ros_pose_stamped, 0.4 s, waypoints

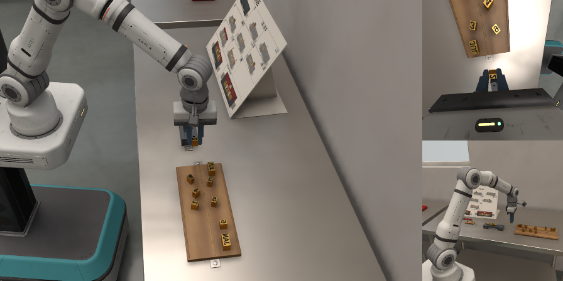R 586 -159 86, 0 -1 -100, -99 -14 0, 17. Base. Camera 663 -1051 955, -3 72 -70, 100 6 3
pose: {position: {x: 0.5863, y: -0.1589, z: 0.0859}, orientation: {x: 0.756, y: -0.655, z: 0.002, w: 0.003}}
gripper: {position: 0.0169}
base: {forward: 0.0000, left: 0.0000, turn_left: 0.000}

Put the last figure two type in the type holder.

pose: {position: {x: 0.5587, y: -0.0787, z: 0.0858}, orientation: {x: 0.773, y: -0.635, z: 0.001, w: -0.001}}
gripper: {position: 0.0000}
base: {forward: 0.0001, left: 0.0000, turn_left: 0.000}
